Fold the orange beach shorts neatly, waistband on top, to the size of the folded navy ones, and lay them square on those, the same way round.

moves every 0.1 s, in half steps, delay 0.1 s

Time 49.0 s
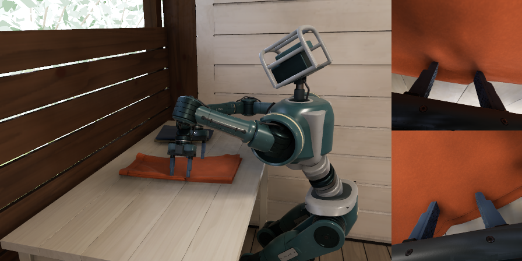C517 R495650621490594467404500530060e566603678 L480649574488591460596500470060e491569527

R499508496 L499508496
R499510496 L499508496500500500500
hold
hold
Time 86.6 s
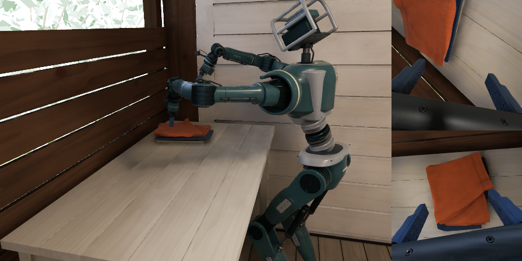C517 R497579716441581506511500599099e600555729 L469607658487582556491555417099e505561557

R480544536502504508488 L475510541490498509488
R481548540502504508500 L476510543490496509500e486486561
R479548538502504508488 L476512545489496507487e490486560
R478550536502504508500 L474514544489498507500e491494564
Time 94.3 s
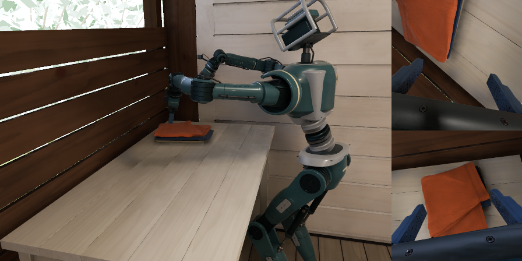C517 R496582720433574511516500599107e603560733 L470603658484584552491552415107e505558558

R507476478499498496500 L521488470503502495500
R507480480 L522488472503502495500
R505488486 L514492482
R502496493
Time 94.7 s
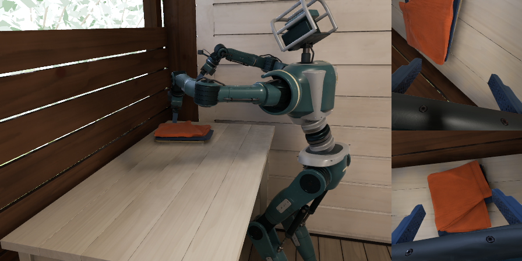C517 R498576715435575509515500599110e602556732 L475600651487582555491554417110e508560550

L500500500
hold
hold
hold
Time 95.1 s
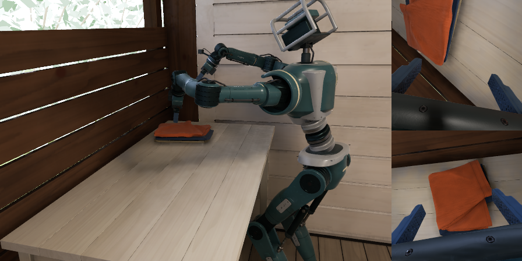C517 R498575715435575509515500599110e602556732 L476599650488582555492555417110e509560549

hold
hold
hold
hold
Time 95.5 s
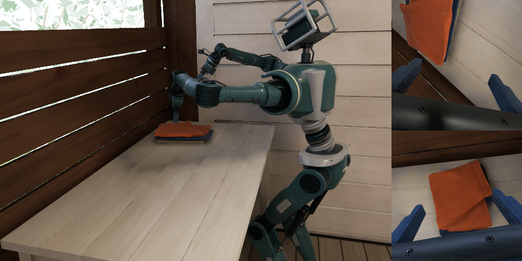C517 R498575715435575509515500599110e602556732 L476599650488582555492555417110e509560549

hold
hold
hold
hold
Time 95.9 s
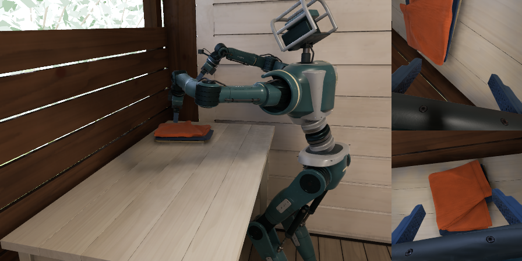C517 R498575715435575509515500599110e602556732 L476599650488582555492555417110e509560549

done
